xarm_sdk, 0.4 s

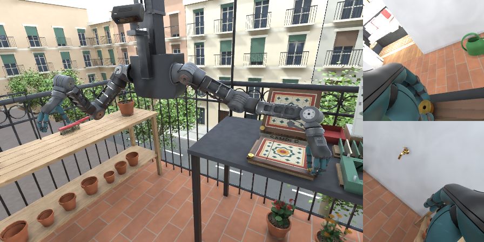R 556 -243 213, 0 0 -100, 100 0 0, 96, tips 15 -12 123, 21 106 124, 4 106 125, -13 107 122. L 215 880 45, -1 1 -100, -93 -36 1, 19, tips 16 -31 124, 23 -66 125, 6 -65 125, -10 -43 56. Base. Camera 1009 719 533, -82 -45 -36, -46 88 -6
right.set_servo_cartesian([556.5, -242.9, 213.2, -180.0, 0.0, 90.0])
right.set_gripper_position(850)
right.move_thumb(15.0, -12.0, 123.1)
right.move_index(21.1, 105.6, 124.2)
right.move_middle(4.0, 106.3, 125.3)
right.move_ring(-12.5, 106.7, 121.6)
left.set_servo_cartesian([214.8, 880.2, 45.3, 179.6, 0.6, -69.1])
left.set_gripper_position(172)
left.move_thumb(15.9, -31.0, 123.7)
left.move_index(23.3, -65.8, 124.7)
left.move_middle(5.7, -65.0, 124.7)
left.move_ring(-10.1, -43.1, 55.7)
base.move(0.0, 0.0, 0.0)

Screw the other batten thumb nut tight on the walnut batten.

right.set_servo_cartesian([556.8, -243.1, 213.4, -180.0, 0.0, 90.0])
left.set_servo_cartesian([214.5, 878.4, 46.3, 179.6, 0.5, -32.1])
left.set_gripper_position(261)
left.move_thumb(16.3, -26.4, 123.7)
left.move_index(23.7, -71.5, 124.8)
left.move_middle(5.8, -71.1, 124.8)
left.move_ring(-10.1, -42.0, 56.3)
